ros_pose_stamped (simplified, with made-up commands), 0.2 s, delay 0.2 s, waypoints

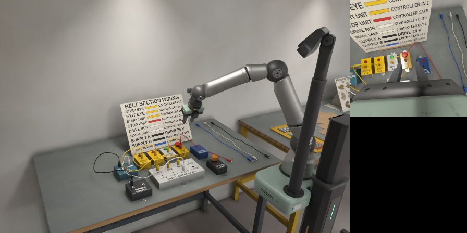R 486 374 236, 50 -7 -86, -9 -100 3, 36. Base. Camera -738 1179 882, 79 -47 -39, -50 -87 3
pose: {position: {x: 0.4860, y: 0.3742, z: 0.2362}, orientation: {x: 0.964, y: -0.040, z: 0.260, w: 0.028}}
gripper: {position: 0.0357}
base: {forward: 0.0000, left: 0.0000, turn_left: 0.000}

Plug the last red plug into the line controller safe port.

pose: {position: {x: 0.4276, y: 0.2923, z: 0.2462}, orientation: {x: 0.999, y: -0.016, z: 0.021, w: 0.038}}
base: {forward: 0.0000, left: -0.0004, turn_left: 0.000}
